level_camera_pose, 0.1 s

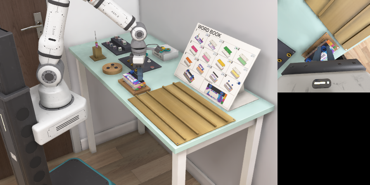R -23 750 1393, 0 100 0, -12 0 -99, 18. Base. Camera 810, -2 51 86, 100 4 0
R494687598500600500488500401018 B500500500

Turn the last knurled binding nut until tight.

R494688598500600500475500403014
